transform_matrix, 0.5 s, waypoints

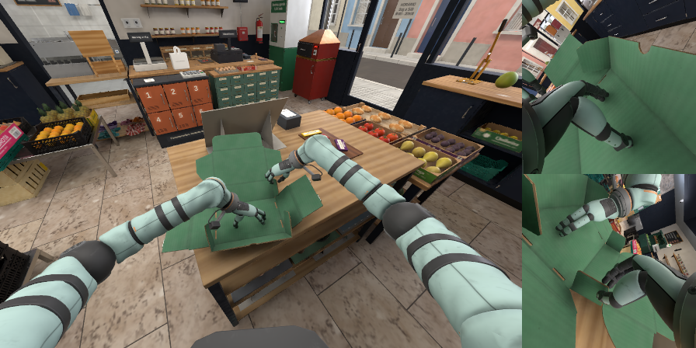R 593 -93 951, 29 9 -95, -9 99 7, 15, tips 13 27 103, 18 53 105, 3 54 105. L 461 13 873, 1 -2 -100, -12 99 -2, 81, tips 13 6 103, 18 -89 104, 3 -90 105. Base. Camera 123 -6 1417, 74 -5 -67, -6 -100 0
right matrix: -0.954 -0.092 0.286 0.593 -0.068 0.993 0.091 -0.093 -0.292 0.068 -0.954 0.951; gripper: 0.015; thumb: 0.013 0.027 0.103; index: 0.018 0.053 0.105; middle: 0.003 0.054 0.105
left matrix: -0.993 -0.119 0.007 0.461 -0.119 0.993 -0.020 0.013 -0.005 -0.021 -1.000 0.873; gripper: 0.081; thumb: 0.013 0.006 0.103; index: 0.018 -0.089 0.104; middle: 0.003 -0.090 0.105
base: 0.000 0.000 0.000

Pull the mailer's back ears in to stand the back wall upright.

right matrix: -0.955 -0.085 0.284 0.600 -0.060 0.994 0.094 -0.091 -0.290 0.073 -0.954 0.930; gripper: 0.019; thumb: 0.013 0.024 0.104; index: 0.018 0.054 0.105; middle: 0.004 0.055 0.105
left matrix: -0.992 -0.124 -0.001 0.462 -0.124 0.992 -0.007 0.014 0.002 -0.007 -1.000 0.868; gripper: 0.079; thumb: 0.013 0.005 0.103; middle: 0.001 -0.085 0.106
